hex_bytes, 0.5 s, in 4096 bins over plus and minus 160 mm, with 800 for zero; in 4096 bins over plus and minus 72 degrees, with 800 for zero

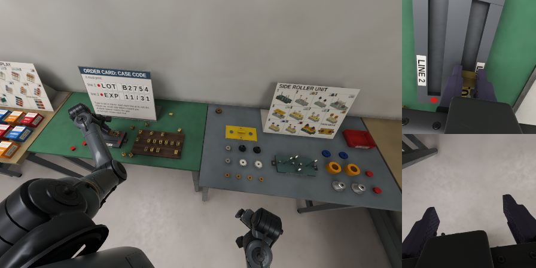R 201 744 6, 0 100 0, 74 0 -67, 94. L -560 749 477, 2 99 12, 11 -12 99, 21. Base. Head 42 59. Camera 1666, 0 85 52, 100 0 0

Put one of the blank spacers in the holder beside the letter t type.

8008008008008008000007F07E288481D803807FFF800800800800800
